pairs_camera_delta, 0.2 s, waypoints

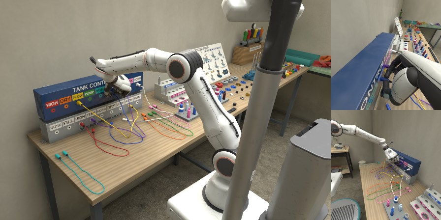R -288 -85 1382, -42 58 70, 69 -30 66, 0, tips 22 53 154, 26 80 158, 9 65 88, -14 62 78, -32 60 71. Base. Camera 746, 6 -88 -46

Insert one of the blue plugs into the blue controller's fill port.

position x=+3 y=+2 z=-4 rotation rx=+0.0 ry=-0.1 rz=-0.1 grip=+1 thumb thumb_x=+4 thumb_y=+6 thumb_z=-3 index index_x=+1 index_y=-8 index_z=-5 middle middle_x=+0 middle_y=+0 middle_z=-1 ring ring_x=+0 ring_y=+1 ring_z=-1 little little_x=+0 little_y=+0 little_z=+0
